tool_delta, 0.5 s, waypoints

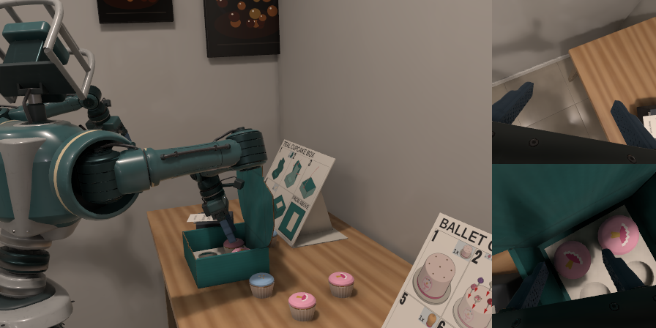R -67 480 1254, 35 94 0, 3 -1 -100, 76. L -467 260 1551, 16 88 45, 95 -1 -33, 110. Base. Camera 557, -1 21 98, 100 5 0

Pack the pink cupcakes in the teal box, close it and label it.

R542598449 L500500500 B500500500
